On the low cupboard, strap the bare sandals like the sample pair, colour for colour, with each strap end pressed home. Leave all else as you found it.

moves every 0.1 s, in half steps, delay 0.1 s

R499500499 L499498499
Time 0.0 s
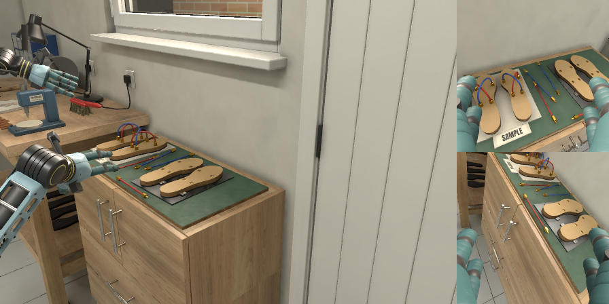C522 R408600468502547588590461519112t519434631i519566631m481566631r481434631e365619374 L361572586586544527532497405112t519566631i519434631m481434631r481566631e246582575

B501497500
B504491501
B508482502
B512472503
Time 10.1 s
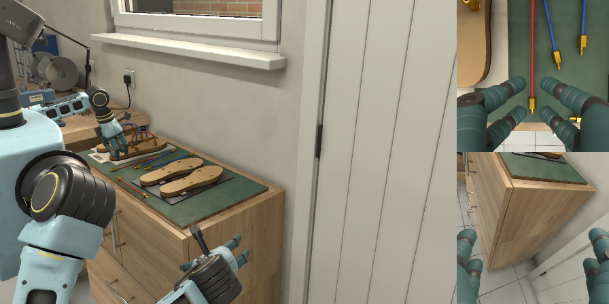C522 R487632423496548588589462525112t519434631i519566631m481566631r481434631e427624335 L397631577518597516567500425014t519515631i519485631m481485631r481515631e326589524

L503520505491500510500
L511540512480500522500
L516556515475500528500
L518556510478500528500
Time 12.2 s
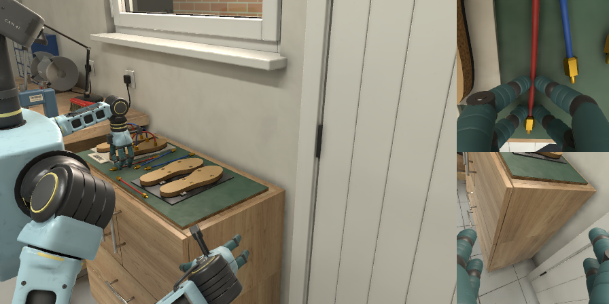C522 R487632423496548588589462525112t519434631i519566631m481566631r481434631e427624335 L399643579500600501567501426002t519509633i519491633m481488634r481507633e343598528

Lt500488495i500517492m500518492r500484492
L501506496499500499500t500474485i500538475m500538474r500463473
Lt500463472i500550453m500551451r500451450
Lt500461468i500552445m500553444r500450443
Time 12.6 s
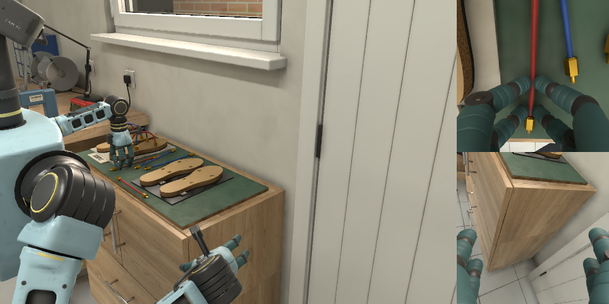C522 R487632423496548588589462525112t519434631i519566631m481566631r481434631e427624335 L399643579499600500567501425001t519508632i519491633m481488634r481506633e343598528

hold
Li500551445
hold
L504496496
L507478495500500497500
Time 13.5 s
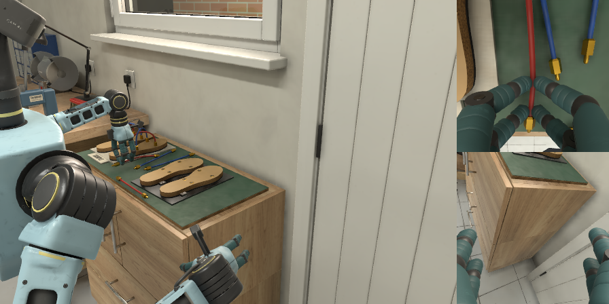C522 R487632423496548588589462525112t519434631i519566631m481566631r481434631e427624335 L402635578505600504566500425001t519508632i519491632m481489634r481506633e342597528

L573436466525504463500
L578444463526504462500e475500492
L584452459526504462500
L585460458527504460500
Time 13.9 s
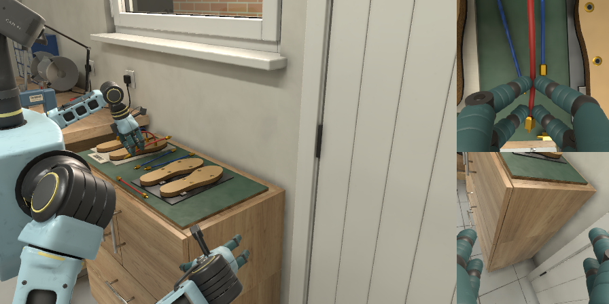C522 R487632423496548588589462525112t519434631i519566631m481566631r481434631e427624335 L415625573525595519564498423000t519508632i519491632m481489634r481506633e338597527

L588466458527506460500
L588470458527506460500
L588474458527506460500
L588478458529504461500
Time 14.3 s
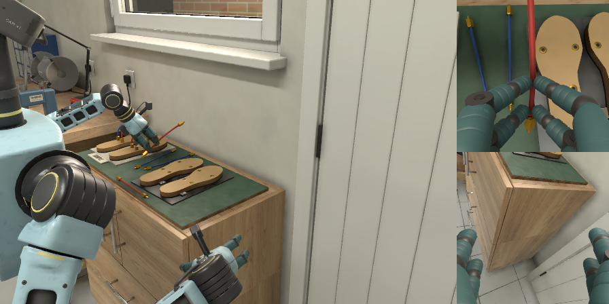C522 R487632423496548588589462525112t519434631i519566631m481566631r481434631e427624335 L430619567546583532561497421000t519508632i519492632m481489634r481506633e337599525

L588482458529504461500
L588486458527506460500
L588488458527506460500
L588492458527506460500
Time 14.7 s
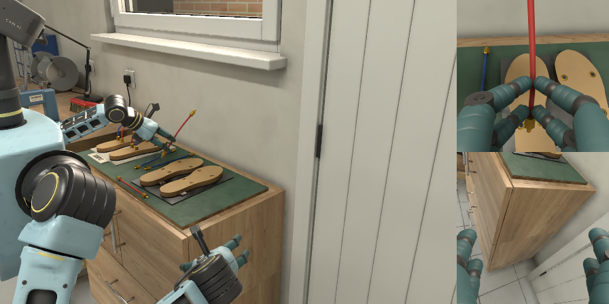C522 R487632423496548588589462525112t519434631i519566631m481566631r481434631e427624335 L446616561563564543559497419000t519508632i519492632m481489634r481506633e340606523

L587496459529504461500
L585500458529504461500e539558462
L584504459529504461500
L581510460529506461500
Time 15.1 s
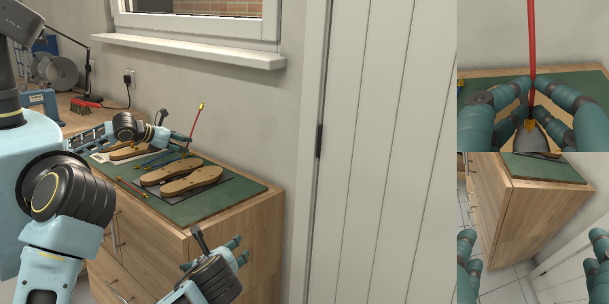C522 R487632423496548588589462525112t519434631i519566631m481566631r481434631e427624335 L461615554576541550556497417000t519508632i519492632m481489634r481506633e347616518

L578518463529506461500
L572526464529504461500
L562536469525504466500
L544546475520504475500
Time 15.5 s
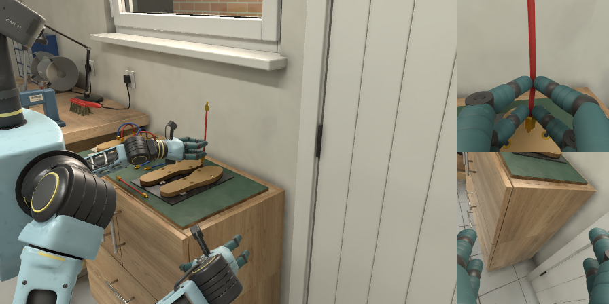C522 R487632423496548588589462525112t519434631i519566631m481566631r481434631e427624335 L475617548584515552553499415000t519508632i519492632m481489634r481506633e355626507

L529544483513502485500
L512530489
hold
hold
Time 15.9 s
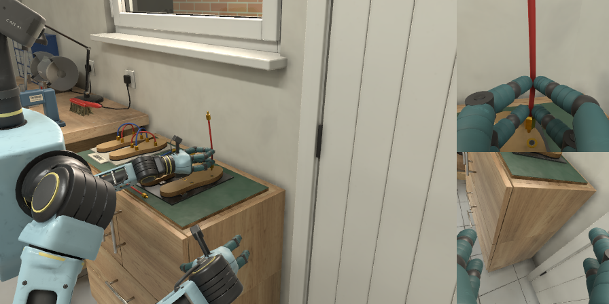C522 R487633423496548588589462525112t519434631i519566631m481566631r481434631e427624335 L480623546585503552552500415000t519508632i519492632m481489634r481506633e360634495

hold
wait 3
L499498501
hold
hold
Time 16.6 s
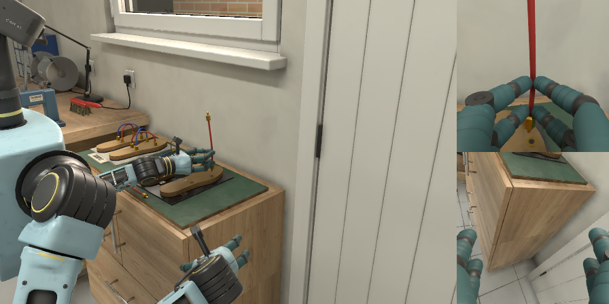C522 R487632423496548588589462525112t519434631i519566631m481566631r481434631e427624335 L480623546585503552552500415000t519508632i519492632m481489634r481506633e361634495

L497500500
hold
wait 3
L497506497497500497500
L497512495497500495500
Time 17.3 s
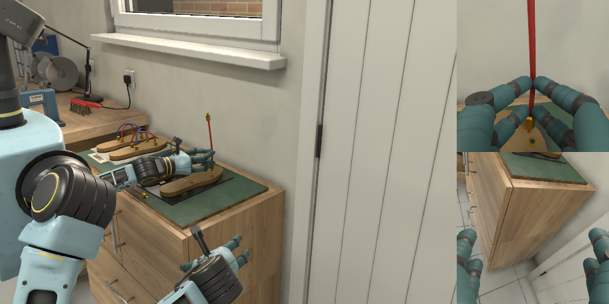C522 R487633423496548588589462525112t519434631i519566631m481566631r481434631e427624335 L480623546585503552552500415000t519508632i519492632m481489634r481506633e361634495

L497516495497500495500
L497516495
L497516497
L499516499499500499500
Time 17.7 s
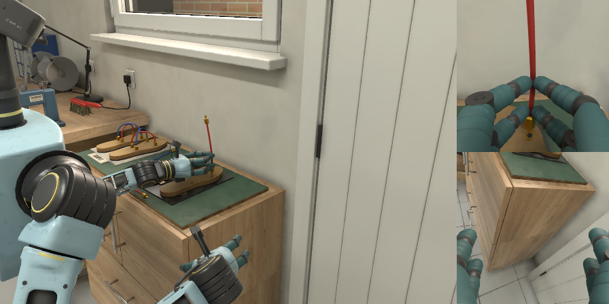C522 R487633423496548588589462525112t519434631i519566631m481566631r481434631e427624335 L480626545585502552552498415000t519508632i519492632m481489634r481506633e361635492

L499518499
L499518499
L497516500
L497512500
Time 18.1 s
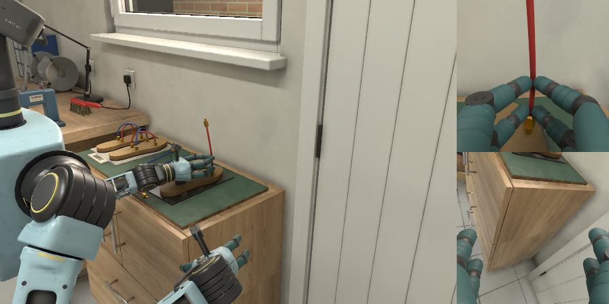C522 R487632423496548588589462525112t519434631i519566631m481566631r481434631e427624335 L480628545586501552552497415000t519508632i519492632m481489634r481506633e362636489

hold
hold
hold
L500518506
L502528507
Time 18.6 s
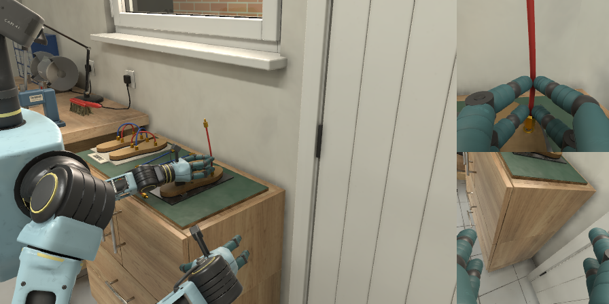C522 R487632423496548588589462525112t519434631i519566631m481566631r481434631e427624335 L479628545586501552552497415000t519508632i519492632m481489634r481506633e362636489

L502532507
L500534506
L500532506
hold
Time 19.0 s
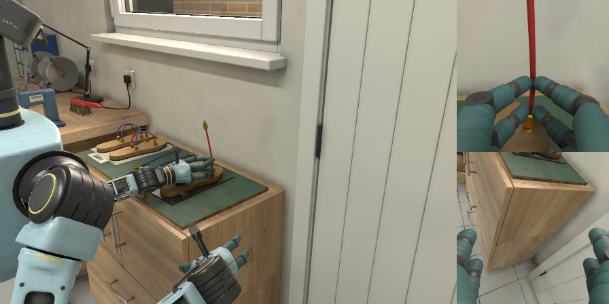C522 R487632422496547588589462525112t519434631i519566631m481566631r481434631e427624335 L480630545586500552552497414000t519508632i519492632m481489634r481506633e363637487

hold
hold
hold
L500510503497500503500e494498510
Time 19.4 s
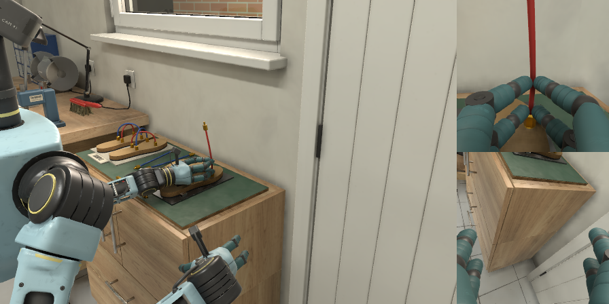C522 R487632423496547588589462525112t519434631i519566631m481566631r481434631e427624335 L479631545586500552552497414000t519508632i519492632m481489634r481506633e363637487

L500500503e490496518
L499494501e490494518
L499490501e492494515
Le496496510
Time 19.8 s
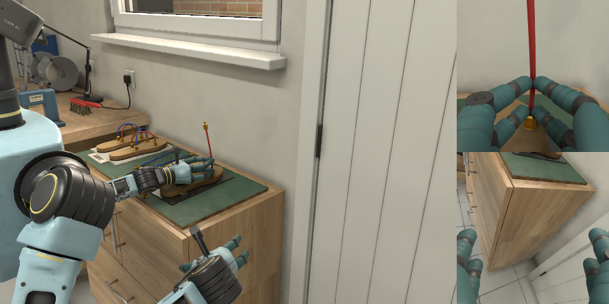C522 R487632423496548588589462525112t519434631i519566631m481566631r481434631e427624335 L479630545586501552552497414000t519508632i519492632m481489634r481506633e362637489

hold
Lt500464473i500548454m500550453r500452452
Lt500467477i500545461m500547460r500455459
Lt500464473i500548454m500550453r500452452
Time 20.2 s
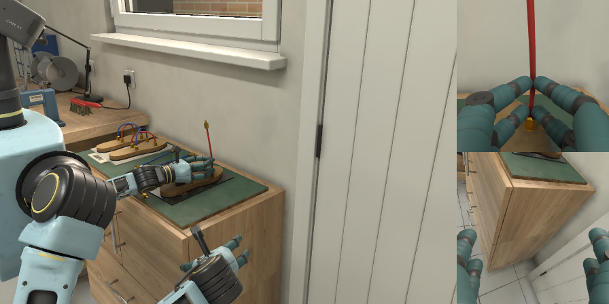C522 R487632423496548588589462525112t519434631i519566631m481566631r481434631e427624335 L480630545586502552552497415000t519508632i519492632m481489634r481506633e361636490

Lt500462470i500550448m500552447r500450446
Lt500461468i500551445m500553444r500450443
hold
hold
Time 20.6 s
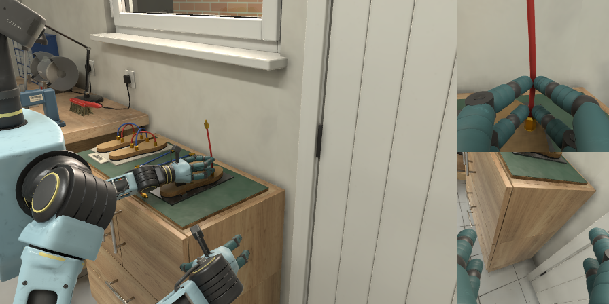C522 R487632423496548588589462525112t519434631i519566631m481566631r481434631e427624335 L480630545586502552552497415000t519508632i519492632m481489634r481506633e361636490

Lt500466474i500547456m500549454r500454454
Lt500483489i500527482m500529480r500474481
Lt500503498i500499497m500502496r500502496
Lt500508499i500491499m500495498r500510498
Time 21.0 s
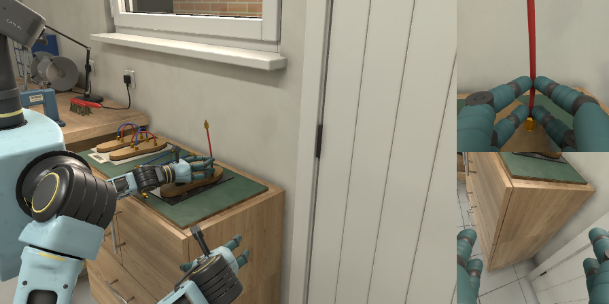C522 R487632423496548588589462525112t519434631i519566631m481566631r481434631e427624335 L479630545586502552552497415001t519509632i519492632m481489633r481507633e361636490

Lt500509500i500490500m500494499r500511499
Lm500493499
Lt500502500i500497500m500497500r500504500
hold
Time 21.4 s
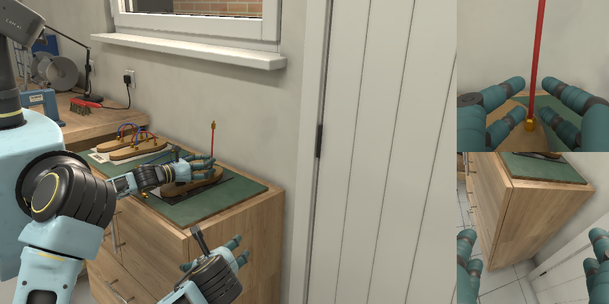C522 R487632423496548588589462525112t519434631i519566631m481566631r481434631e427624335 L479629545586501552552497414018t519517631i519483631m481484631r481516631e361636490

Lt500499500m500501500r500499500
hold
L488494492
L475488486
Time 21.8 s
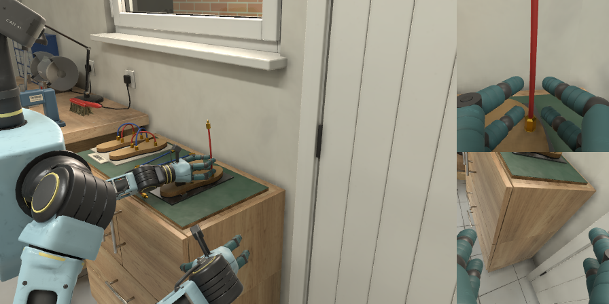C522 R487633423496548588589462525112t519434631i519566631m481566631r481434631e427624335 L480629545586502552552497415018t519517631i519483631m481483631r481517631e361636490

L462468485500500503500
L457444486496502507500t500503500i500497500m500497500r500503500
L461418492494508516500t500506500i500494500m500494500r500506500
R497498500500502500500 L470398500490512526500t500505500i500495500e457412639
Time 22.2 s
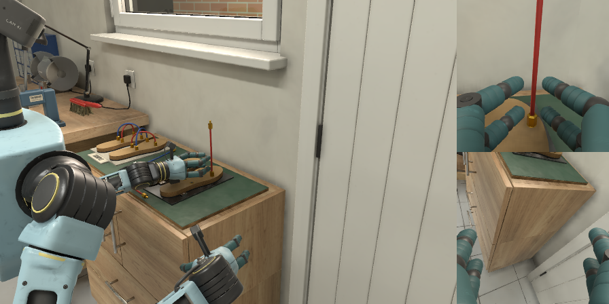C522 R487633423496548588589462525112t519434631i519566631m481566631r481434631e427624335 L475625543585503552552497415019t519517631i519483631m481483631r481517631e355635492

L479392506488514535500
L484392509485516541500
R499500499 L486400509484516542500
L488406508484518542500
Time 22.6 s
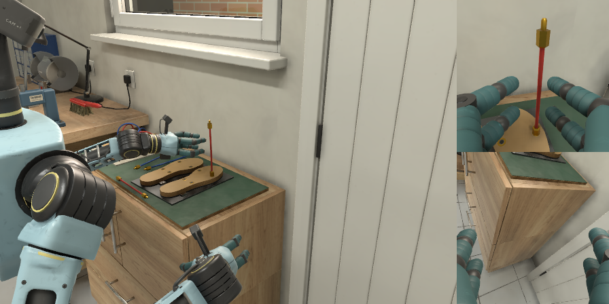C522 R487632423497548588589462524112t519434631i519566631m481566631r481434631e426624336 L471608544587521545546500411028t519522631i519478631m481478631r481522631e350620514

L486414504484518542500
L486422501484518539500
L484432497484518539500
L485442492484518539500
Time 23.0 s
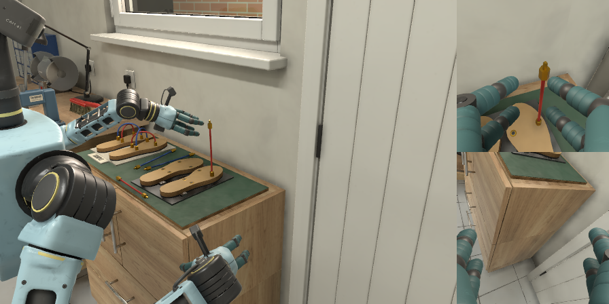C522 R487632423497548588589462524112t519434631i519566631m481566631r481434631e426624336 L469594545582545534538502407029t519522631i519478631m481477631r481523631e355604527

L490452491484516539500
L497464492485514538500
L501476493489512528500
hold
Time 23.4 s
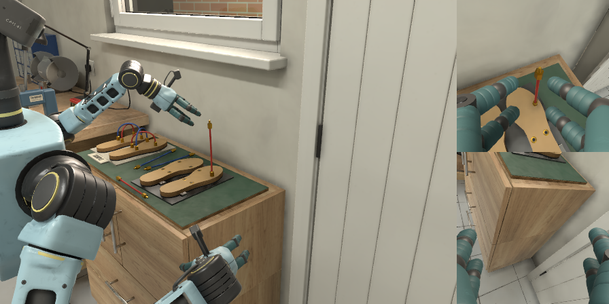C522 R487632423497548588589462524112t519434631i519566631m481566631r481434631e426624336 L467586544572565522529500404029t519522631i519478631m481477631r481523631e365595531

L500494497
hold
hold
hold
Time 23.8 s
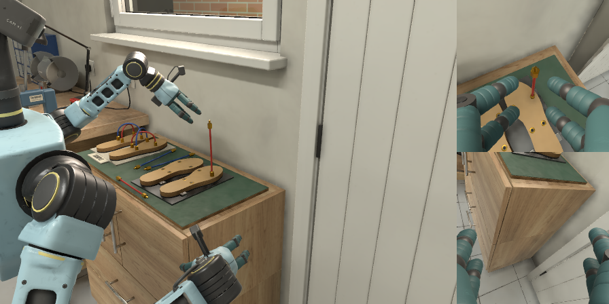C522 R487632423497548588589462524112t519434631i519566631m481566631r481434631e426624336 L467585544569571518525499403029t519522631i519478631m481477631r481523631e368592531

L514512499
L530524500501498501500
L544538504
L552542508503498500500e528506493
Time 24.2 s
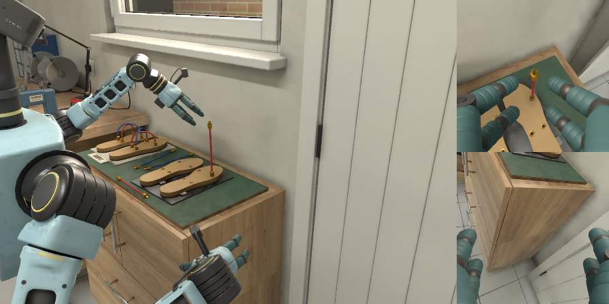C522 R487632423497548588589462524112t519434631i519566631m481566631r481434631e426624336 L470587544568571518526500403029t519522631i519478631m481477631r481523631e370593531

L550542510503500500500
L547536510
L540528509
L533520508
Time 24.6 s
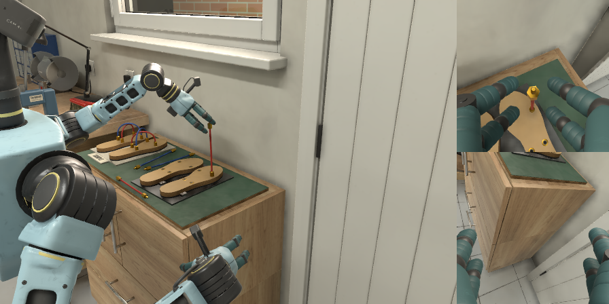C522 R487632423497548588589462524112t519434631i519566631m481566631r481434631e426624336 L479595546568571519526501403029t519522631i519478631m481477631r481523631e375594529

L520512504
hold
hold
hold
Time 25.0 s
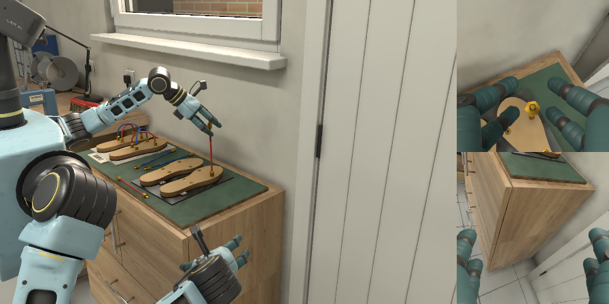C522 R487632423497548588589462524112t519434631i519566631m481566631r481434631e426624335 L482597547568571519526501403029t519522631i519478631m481477631r481523631e378594528

L500498500t500495500i500505500m500505500r500495500
L501498501
L501498501t500495500i500505500m500505500
Lt500495500i500505500m500505500r500495500
Lt500495500i500505500m500505500r500496500
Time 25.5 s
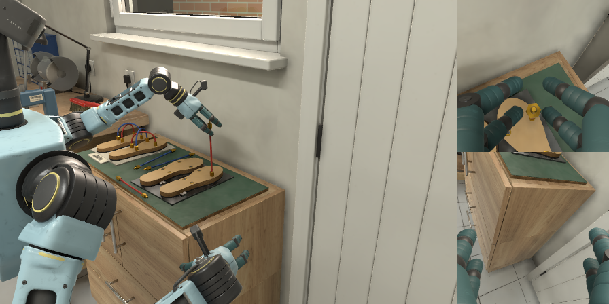C522 R487633423497548588589462524112t519434631i519566631m481566631r481434631e426624335 L483597547568571519526501403018t519517631i519482631m481482631r481518631e379594528

Lt500495500i500505500m500505500r500496500
Lt500495500i500505500m500505500r500495500
Lt500495500i500505500m500505500
Lt500495500i500505500m500505500r500495500
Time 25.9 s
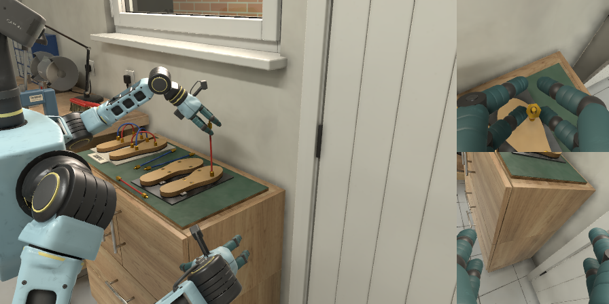C522 R487632423497548588589462524112t519434631i519566631m481566631r481434631e426624335 L483597547568571519526501403006t519511631i519488631m481488631r481513631e379594528

L496498499500500497500t500495500i500505500m500505500r500495500
L480500496503500487500t500495500i500505500m500505500r500495500
L460504491506500476500t500495500i500505500m500506500r500494500
L443510486508500470500t500494500i500506500m500507500r500493500
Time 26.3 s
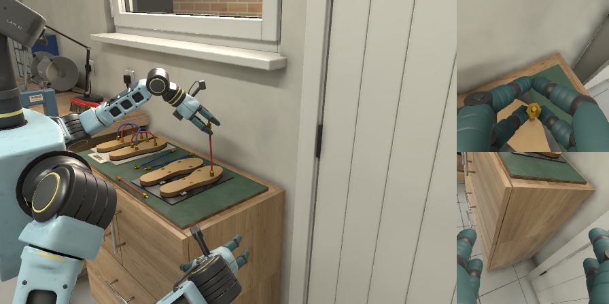C522 R487633423497548588589462524112t519434631i519566631m481566631r481434631e426624335 L482596547571568520526501403000t519506632i519492632m481491632r481510632e377595528

L434518484508500470500i500507499m500503499r500497499
L429530480506500478500t500496498i500506497m500507497r500493497
L429540480t500491496i500514494m500515494r500485494
L432554480500502497500t500486493i500520490m500522490r500479490
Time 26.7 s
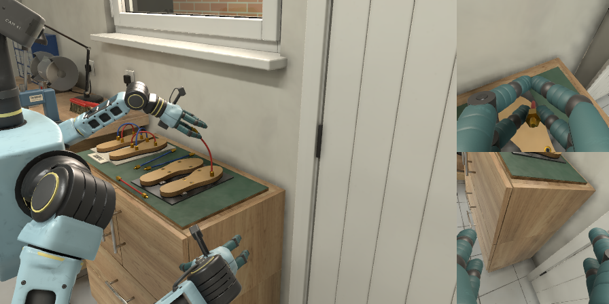C522 R487632423497548588589462524112t519434631i519566631m481566631r481434631e426624336 L471599544580555523527501404000t519504632i519492633m481491633r481510633e360602528

L441564482497502503500t500484492i500524487m500526487r500474487
L455576487e434502487
L471582493t500485492
L493580499497500503500m500525486
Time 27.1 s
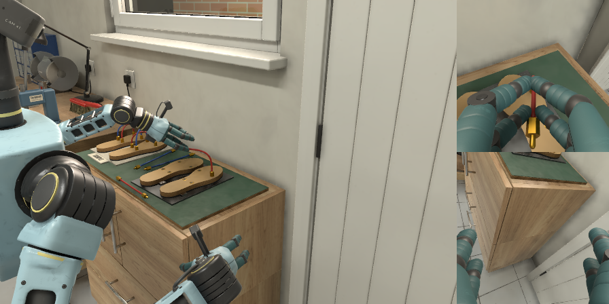C522 R487632423497548588589462524112t519434631i519566631m481566631r481434631e426624336 L462610542580555522526501403000t519503632i519493633m481491633r481510633e346603526

L510572504
L523558504
L527542505500500503500
L520524504
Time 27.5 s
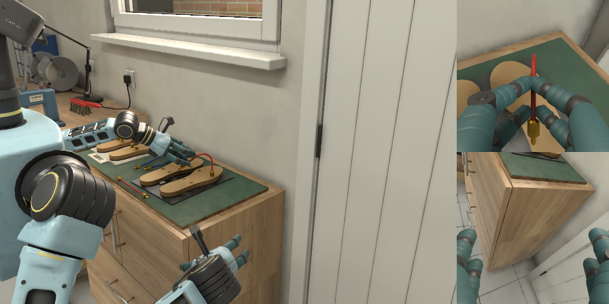C522 R487632423497548588589462524112t519434631i519566631m481566631r481434631e426624336 L463622542580557521526500403000t519503632i519493633m481491633r481510633e345606524

hold
hold
hold
hold
L497500497505500486500t500481489i500529482m500531482r500469482
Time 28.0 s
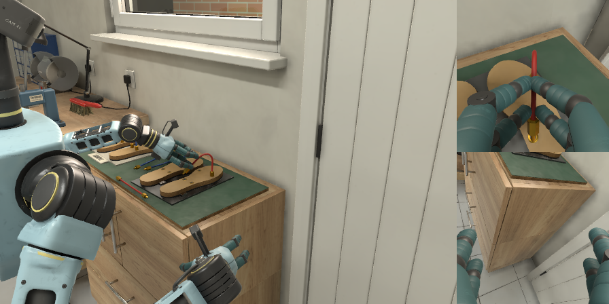C522 R487632423497548588589462524112t519434631i519566631m481566631r481434631e426624336 L465624543579557521526500403000t519503632i519493633m481491633r481510633e347608523

L494502498507500471500t500471479i500543465m500544464r500456465
L490502496510500461500t500464468i500550446m500551445r500448446
L490502496510500458500t500464468i500550445m500551444r500448445
L488502495512500457500
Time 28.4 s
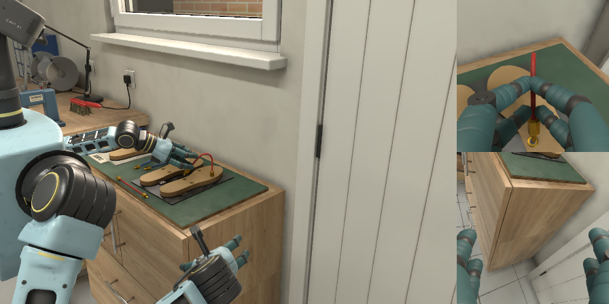C522 R487632423497548588589462524112t519434631i519566631m481566631r481434631e426624336 L465624543585547523526500403000t519502631i519493633m481492633r481510633e343610521

L491504495512500457500t500465470i500550444
L490504496513500458500
L490504496510500461500
L490504496508500473500
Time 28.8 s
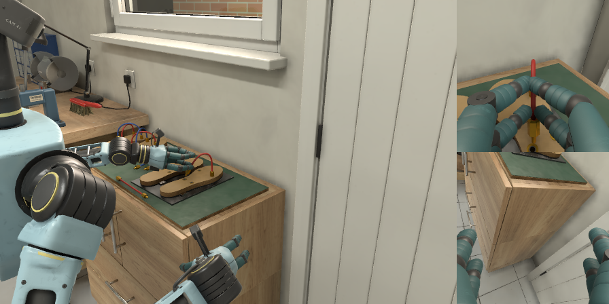C522 R487632423497548588589462524112t519434631i519566631m481566631r481434631e426624336 L464624543594523525526500403000t519501630i519493633m481492633r481509633e337616514

L494502498
hold
hold
hold
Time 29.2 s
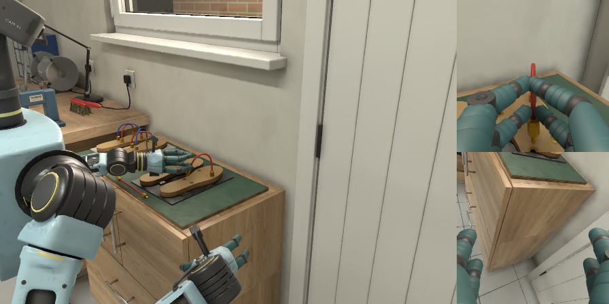C522 R487632423497548588589462524112t519434631i519566631m481566631r481434631e426624336 L463625542596511526526500403000t519501630i519493633m481492633r481509633e336620509

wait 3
L494506498
L490514499
L490520499
L491518498
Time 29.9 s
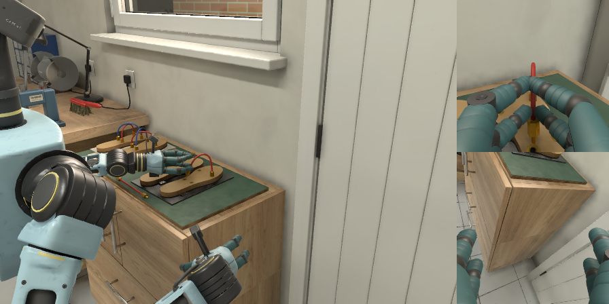C522 R487633423497548588589462524112t519434631i519566631m481566631r481434631e426624336 L462626542596511526526500403000t519501630i519493633m481492633r481509633e335620508

L490512496
L486506495
L483504493
L481504494
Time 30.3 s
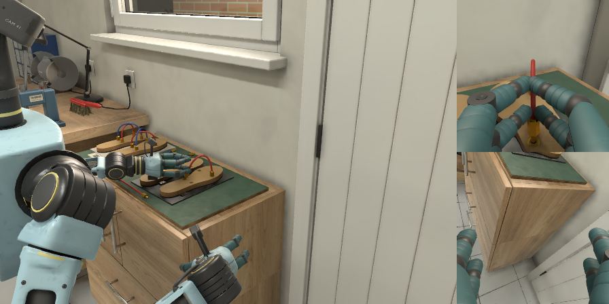C522 R487632423497548588589462524112t519434631i519566631m481566631r481434631e426624336 L461628542596510526526500403000t519501630i519493633m481492633r481509633e334621507

L481506494
L481508497
L484508497
hold
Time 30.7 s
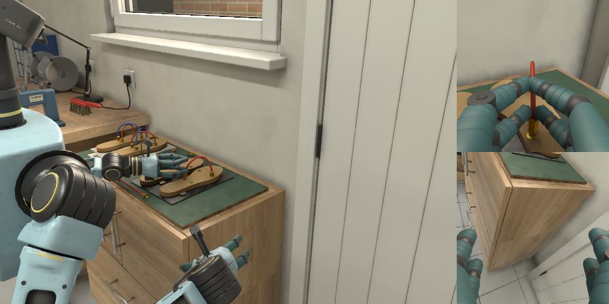C522 R487633423497548588589462524112t519434631i519566631m481566631r481434631e426624336 L458628541596510526526500403000t519501630i519493633m481492633r481509633e332620506

hold
hold
hold
hold
